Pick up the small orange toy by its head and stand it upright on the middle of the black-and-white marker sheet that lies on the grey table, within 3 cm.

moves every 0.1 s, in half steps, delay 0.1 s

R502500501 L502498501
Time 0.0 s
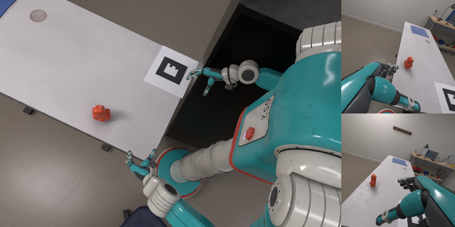C569 R546648327451579462425485565064t510492581i514569582m503570583r492570580l481569568e623612307 L503654272515548587591460506063t510508581i514431582m503430583r492430580l481431568e557617212

L498492490
L491484472
L485474451
L479466437
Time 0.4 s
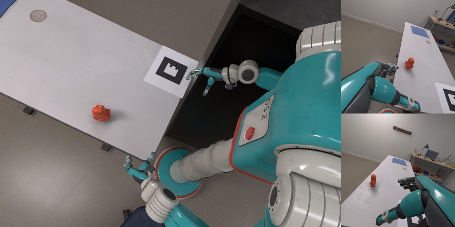C569 R546649327451579462425485565064t510492581i514569582m503570583r492570580l481569568e623612308 L501651266515547587591460506063t510508581i514431582m503430583r492430580l481431568e555614207

L476462434
L477462436
L482468448
L488476459
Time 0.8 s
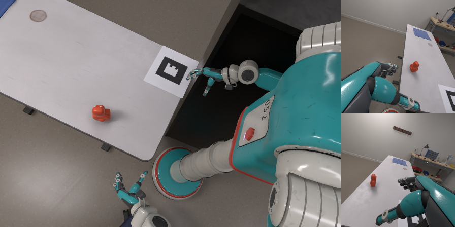C569 R546648327451579462425485565064t510492581i514569582m503570583r492570580l481569568e623612308 L496644253515547587591460506063t510508581i514431582m503430583r492430580l481431568e552605198

L494484475
L498492490
hold
hold
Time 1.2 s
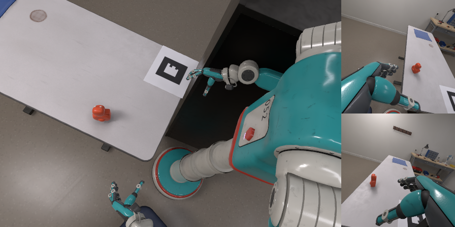C569 R546648327451579462425485565064t510492581i514569582m503570583r492570580l481569568e623612308 L494642249515547587591460506063t510508581i514431582m503430583r492430580l481431568e552603197

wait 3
L505498503
hold
hold
L502500501
R500500500
R494500495496500500500
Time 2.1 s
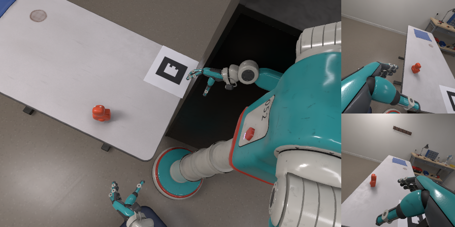C569 R546648327451579462425485565064t510492581i514569582m503570583r492570580l481569568e623612307 L495642249515547587591460506063t510508581i514431582m503430583r492430580l481431568e552603197

R484500488490498502500
R471500482486496502500e480516510
R459500474479494501500e471522515
R447498467475494502500e458528514
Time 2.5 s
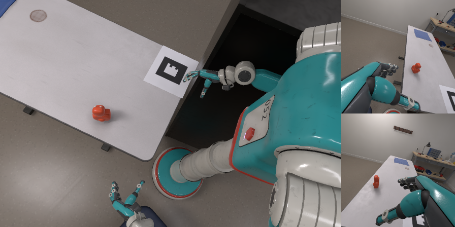C569 R541649323452575455424490564064t510492581i514569582m503570583r492570580l481569568e619616309 L495642249515547587591460506063t510508581i514431582m503430583r492430580l481431568e552603197

R437494460471492500500e449532514
R429490454470490497500e439532518
R424484449470488493500e428530522
R422478446474486490500e420526525
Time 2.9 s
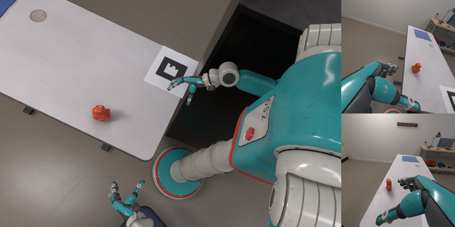C569 R526647313456564437420504560064t510492581i514569582m503570583r492570580l481569568e606622313 L495642249515547587591460506063t510508581i514431582m503430583r492430580l481431568e552603197

R422474446477486487500e412520528
R424470449483488483500e405512529
R426466455491492481500e402502531
R431464463501498478500e399490532
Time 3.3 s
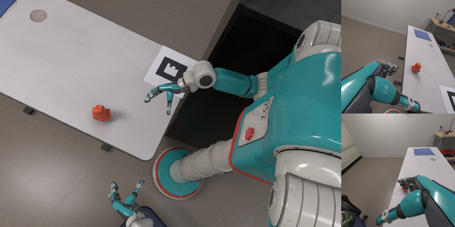C569 R509641302469558424416521551064t510492581i514569582m503570583r492570580l481569568e586625319 L495642249515547587591460506063t510508581i514431582m503430583r492430580l481431568e552603197

R435462474508504477500e397480532
R437458488516512479500e400468531
R441456503523522484500e405458529
R445450519527530490500e413448526 L504498502
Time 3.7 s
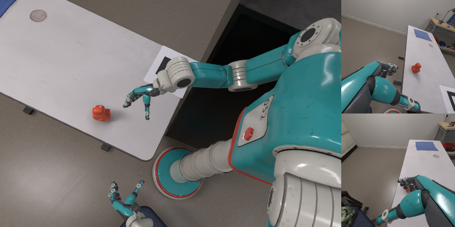C569 R494633297475568431424530557064t510492581i514569582m503570583r492570580l481569568e565619325 L495642249515547587591460506063t510508581i514431582m503430583r492430580l481431568e552603197

R448444531530538496500e421442523
R450438541531542504500e429438520
R456432548530544512500e437436517
R463428551529546518500e447436515
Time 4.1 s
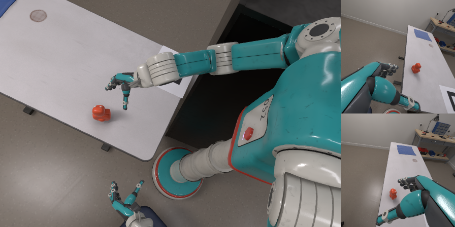C569 R482622305460581457444515581064t510492581i514569582m503570583r492570580l481569568e550606330 L495642249515547587591460506063t510508581i514431582m503430583r492430580l481431568e552603197

R470426550527544522500e457438511
R478426547522540524500e466444506
R485432542518536524500e473450505
R490442535516530523500e479458503
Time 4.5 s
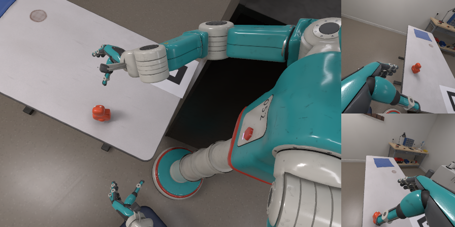C569 R475607316439579488472492596064t510492581i514569582m503570583r492570580l481569568e543594333 L495642249515547587591460506063t510508581i514431582m503430583r492430580l481431568e552603197

R494452528511522518500e486468502
R498466519508514512500e489478499
R502482510504508506500
hold
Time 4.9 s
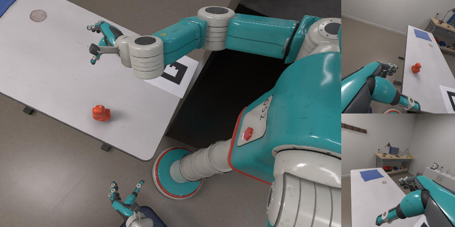C569 R473598321430571504487482598064t510492581i514569582m503570583r492570580l481569568e541589333 L495642249515547587591460506063t510508581i514431582m503430583r492430580l481431568e552603197

hold
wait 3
R507498503
hold
hold
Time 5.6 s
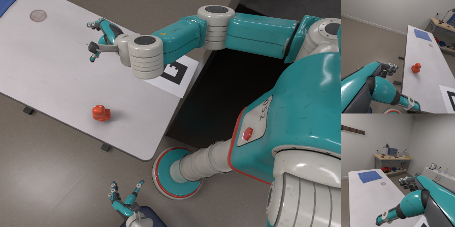C569 R473597322430571504488482598064t510492581i514569582m503570583r492570580l481569568e541589334 L495642249515547587591460506063t510508581i514431582m503430583r492430580l481431568e552603197

hold
hold
R504498500e504524482
Re507544466
R505500503502500501500e508546460
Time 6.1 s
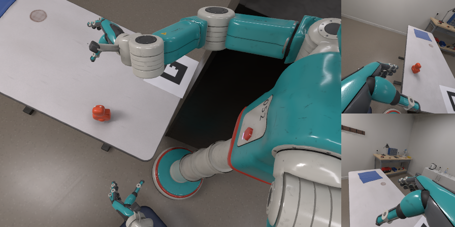C569 R473597322430571504488482598064t510492581i514569582m503570583r492570580l481569568e541594330 L495642249515547587591460506063t510508581i514431582m503430583r492430580l481431568e552603197

Re507540457
Re508536451
Re507532446
Re507524448
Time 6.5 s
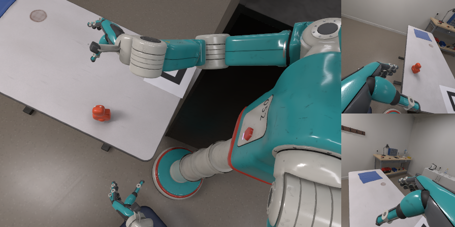C569 R473597322430571505488482598064t510492581i514569582m503570583r492570580l481569568e543602320 L495642249515547587591460506063t510508581i514431582m503430583r492430580l481431568e552603197

hold
hold
hold
hold
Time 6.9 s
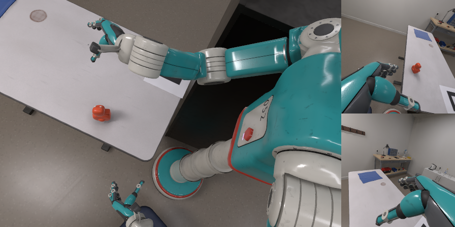C569 R473597322430571505488481597064t510492581i514569582m503570583r492570580l481569568e544604317 L495642249515547587591460506063t510508581i514431582m503430583r492430580l481431568e552603197

R504502502 L504502502
R504510500e500512487 L504508502e498514504
R506516501e499522482 L504516500e499524502
R504522502e498528486 L504524500e499530502
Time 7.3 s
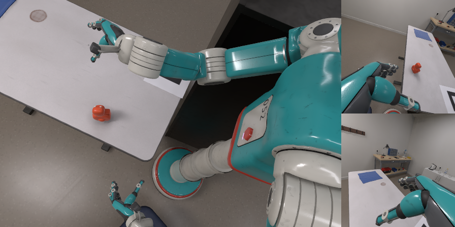C569 R473599322429571505488482598064t510492581i514569582m503570583r492570580l481569568e544607315 L495643250515547587591460506063t510508581i514431582m503430583r492430580l481431568e553605197

R504528502e499530488 L504528502e497534503
R504536502e499536488 L503534503e497540503
R505542503e501542489 L504542502e498544504
R504548502e501544489 L504548502e497548505
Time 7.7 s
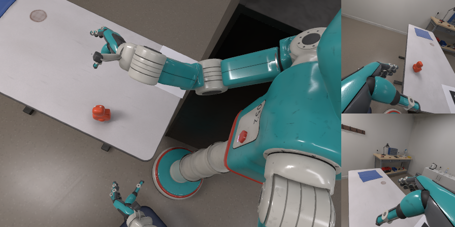C569 R473606322430571505488481598064t510492581i514569582m503570583r492570580l481569568e545615313 L495651249515547587591460506063t510508581i514431582m503430583r492430580l481431568e553613197

R504550502e502546490 L504550502e499550506
R504548502e500544491 L504546502e497548505
R504542502e499542493 L504540502e497544503
R504538502e496540494 L502538501e497542501
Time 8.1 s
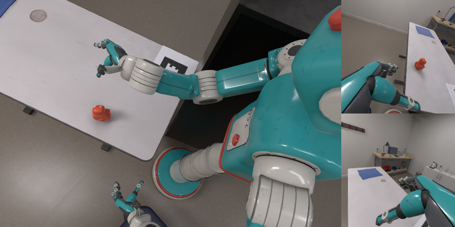C569 R473617322429571505488481598064t510492581i514569582m503570583r492570580l481569568e545625311 L495661250515547587591460506063t510508581i514431582m503430583r492430580l481431568e553623198

R504538502e496540494 L503538499e497544501
R504540502e496542494 L504538502e497544501
R505542503e498542495 L504540502e497544501
R506544501e499542493 L504542502e497544503
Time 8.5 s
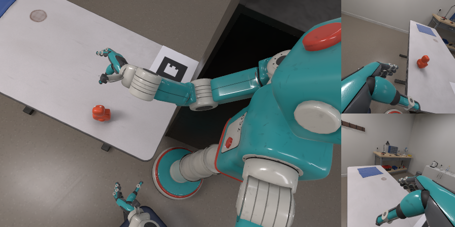C569 R473626322429571505488481598064t510492581i514569582m503570583r492570580l481569568e545635310 L495670249515547587591460506063t510508581i514431582m503430583r492430580l481431568e553632198

R504540500e499540493 L504540502e497544503
R504538502e496538494 L504538502e497542501
R504540502e497540497 L504540502e497544503
R504542502e497540497 L504542502e497544503
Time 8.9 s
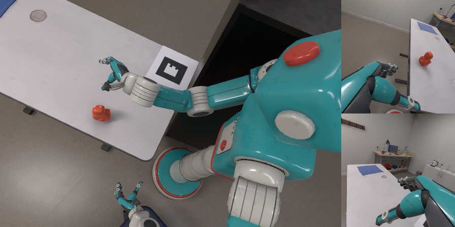C569 R473635322429571505488482598064t510492581i514569582m503570583r492570580l481569568e545644309 L495679249515547587591460506063t510508581i514431582m503430583r492430580l481431568e553641198

R504540502e496540494 L502540501e497542501
R504538502e496540494 L503538499e497542501
R504538502e495540496 L504538500e497542501
R504542502498500499500e497540497 L504542502e497544501
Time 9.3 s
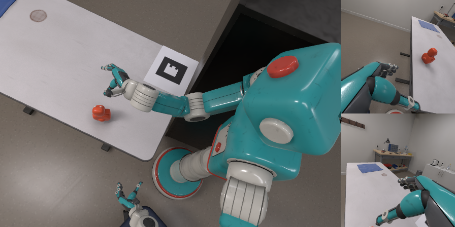C569 R473643322429571505488481597064t510492581i514569582m503570583r492570580l481569568e545653308 L495688249515547587591460506063t510508581i514431582m503430583r492430580l481431568e553650198

R504542502e496540494 L504540502e497544503
R504540502e496540494 L502538501e497542501
R504542502e498542495 L502542501e497544503
R504542502e497542497 L504542502e497544503
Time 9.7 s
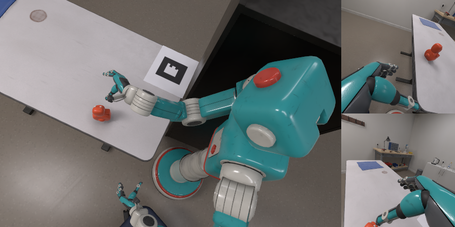C569 R473653322430571504488482598064t510492581i514569582m503570583r492570580l481569568e545662307 L495697249515547587591460506063t510508581i514431582m503430583r492430580l481431568e553659199

R504538500e497540497 L504538502e497542501
R504540500e498540495 L504538502e497542501
R502540501e498540495 L504538502e497542501
R504540502e497540497 L504540502e497542501
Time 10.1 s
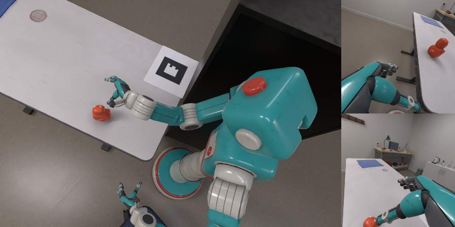C569 R474662322430571504488482598064t510492581i514569582m503570583r492570580l481569568e545672306 L495706249515547587591460506063t510508581i514431582m503430583r492430580l481431568e553668199

R504538502e497540497 L502538501e497542501
R504538502e496540494 L502538501e497542501
R502540501e496542494 L502540501e497544501
R502544501e498544495 L504542502e497546503
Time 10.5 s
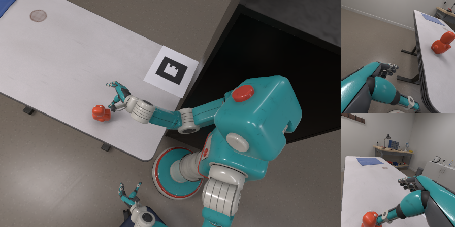C569 R473670322430571504488482598064t510492581i514569582m503570583r492570580l481569568e545681304 L495715249515547587591460506063t510508581i514431582m503430583r492430580l481431568e553677199

R504540502e498542495 L504540502e497544501
R504540502e498542495 L504540502e497542501
R504540502e498542495 L502540501e497542501
R504540502e498542495 L502540501e497544503
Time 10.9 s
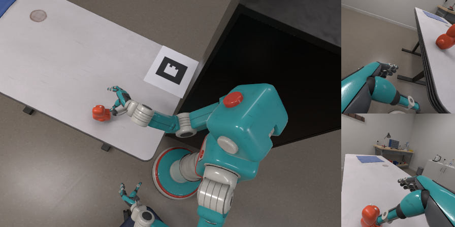C569 R473679322430571504488482598064t510492581i514569582m503570583r492570580l481569568e544690303 L495724250515547587591460506063t510508581i514431582m503430583r492430580l481431568e553686199

R504540502e497542497 L502540501e497542501
R504538502e496542498 L504538500e497542501
R504534502e494540499 L504532500e498540499
R504526500e491536500 L502528501e498538499
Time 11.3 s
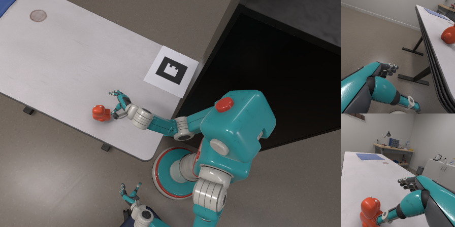C569 R474688322430571504488482598064t510492581i514569582m503570583r492570580l481569568e544700303 L495733249515547587591460506063t510508581i514431582m503430583r492430580l481431568e554695199

R503520499e493528501 L502520501e496530500
R502514501e497516501 L502514501e497518501
R504508502e500508500 Le498510504
hold
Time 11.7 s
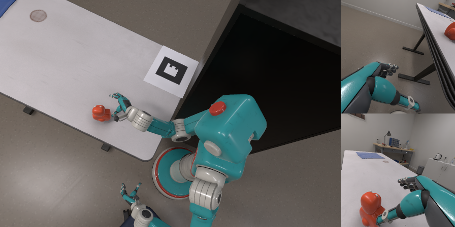C569 R473692322430571504488482598064t510492581i514569582m503570583r492570580l481569568e543704303 L495737249515547587591460506063t510508581i514431582m503430583r492430580l481431568e554699199

hold
hold
R488516501e496500514
R473532501501500503500e493498525
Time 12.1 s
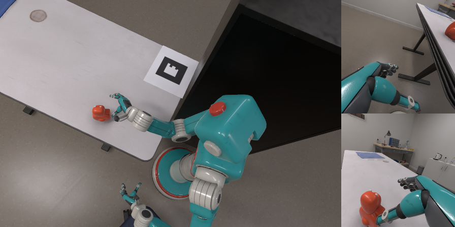C569 R473693322430571504488482598064t510492581i514569582m503570583r492570580l481569568e543704304 L495737249515547587591460506063t510508581i514431582m503430583r492430580l481431568e554699199

R461544504e487494533
R454550503t500504501i500496501m500496500r500496500l500497502e481486535
R457546502t500506501i500497501m500498500e478478529
R463540503t500503501m500496500r500496500e477476520
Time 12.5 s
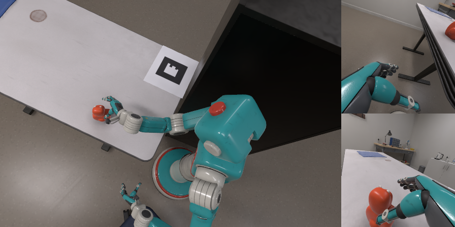C569 R463703322429570505488481598062t510496582i514567583m503567583r492567580l481566569e540702310 L495737249515547587591460506063t510508581i514431582m503430583r492430580l481431568e554699199

R474530503t500509500i500491500m500492500r500493500l500493503e481478513
R485518504t500507501i500496501m500498500r500495500l500496502e488484508
R497508503t500502499i500499499m500496500r500496500e492490503
Rt500501499i500499499m500495500r500495500l501496501
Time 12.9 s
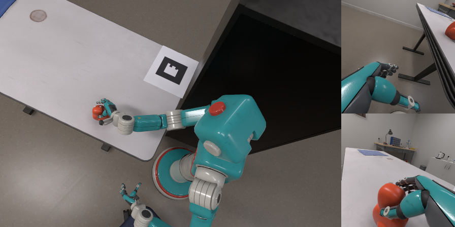C569 R458708323429570505488481598050t510503583i514562584m503563583r492561580l481562571e537699312 L495737249515547587591460506063t510508581i514431582m503430583r492430580l481431568e554699199

Ri500499499m500495500
Rt500504500i500497500m500495500r500495500l500494501
Rt500505500i500495500m500495500r500495500l500495500
Rt500505500m500495500r500495500l500496500
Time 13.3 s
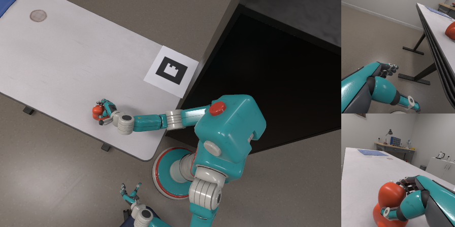C569 R458708323429570505488481598043t510505582i514559583m503556583r492555580l482555572e537699312 L495737249515547587591460506063t510508581i514431582m503430583r492430580l481431568e554699199

Rt500505500i500496500m500495500r500495500l500496500
Rt500499500i500495500m500499500r500495500l500496500
Rr500495500l500496500
Rt500502500i500501500m500499500r500499500l500499500
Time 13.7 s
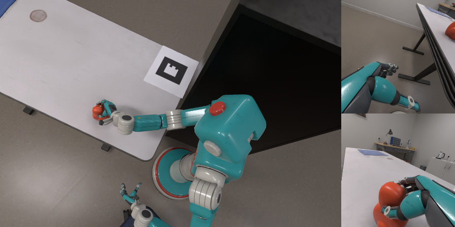C569 R458708323429570505488481598040t510504582i514554583m503554583r492550580l482550572e537699312 L495737249515547587591460506063t510508581i514431582m503430583r492430580l481431568e554699199

Rt501513499i500498500m500497499
Rt501521497i500493499m500495499r500498499
Rt501524495i500488498m500493498r500496499
R504496502t501521495
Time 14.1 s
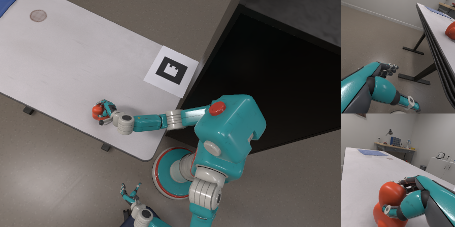C569 R458708323429570505488481598037t511507582i514554583m503553583r492550580l482550572e537699312 L495737249515547587591460506063t510508581i514431582m503430583r492430580l481431568e554699199

R504482502t501523495i500487498m500491498l500499500
R507466503e491488515
R514460509t500523495e492490527
R517460515l500499500e495492529
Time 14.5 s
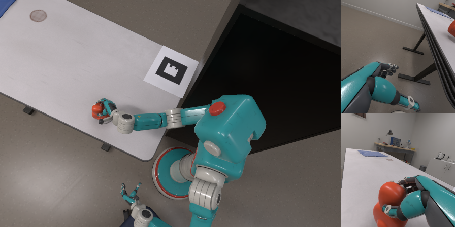C569 R459703323429570505488481598036t511507582i514554583m502553582r492550580l482549572e537698315 L495737249515547587591460506063t510508581i514431582m503430583r492430580l481431568e554699199

R513474510
hold
R504498500
hold
hold
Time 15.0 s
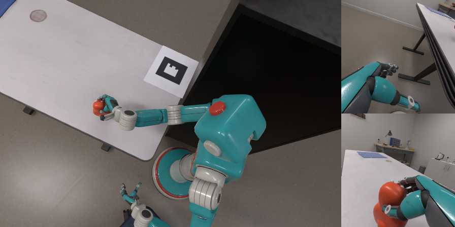C569 R461700324429570505488481598036t510507582i514554583m502553582r491550580l482549572e537697317 L495737249515547587591460506063t510508581i514431582m503430583r492430580l481431568e554699199

R517498517500508500500e500500513 L504498502
R531496532500518500500e505502527
R542496544500526500500e506502534
R547498546498530499500e508504530
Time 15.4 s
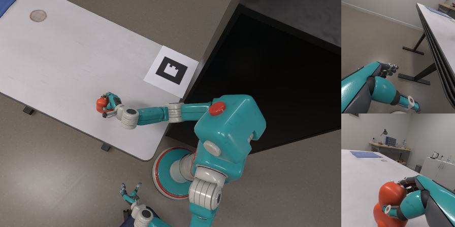C569 R466699330430570513499482598036t510507582i514554583m502553582r491550580l482549572e538698322 L495737249515547587591460506063t510508581i514431582m503430583r492430580l481431568e554699199

R549498547498534499500
R549496547500536500500
R548498544500538500500
R545498541500538500500
